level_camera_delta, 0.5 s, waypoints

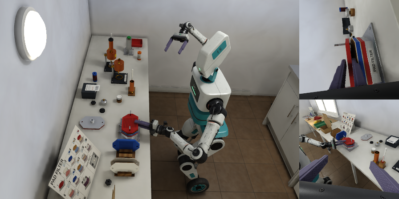R 269 1163 1844, -45 50 -74, -72 29 63, 128. L 10 1469 1329, -91 11 39, 12 99 0, 18. Base. Camera 1553, 5 68 73, 100 -7 0

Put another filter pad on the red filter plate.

R501499500 L530482470509490491500 B500500500
